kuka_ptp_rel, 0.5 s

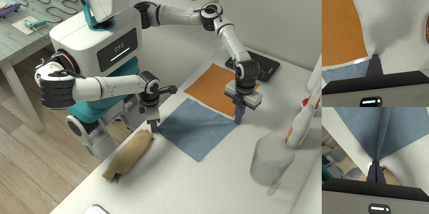R joints 122 24 -121 117 -68 61 32, 368 -71 927, 0 6 -100, 73 -68 -4, 3. L joints 101 21 -108 60 -75 82 -57, 601 174 924, 4 1 -100, 100 -7 3, 0. Torso joints 339. Base. Camera 864 -595 1837, -44 51 -74, 77 64 -3

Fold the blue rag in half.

R: PTP_REL {A1 0.32, A2 -0.25, A3 0.63, A4 -0.70, A5 1.03, A6 1.10, A7 -0.46}
R: GRIP(23.5)
L: PTP_REL {A1 1.07, A2 0.30, A3 0.71, A4 -0.23, A5 0.73, A6 1.33, A7 -0.47}
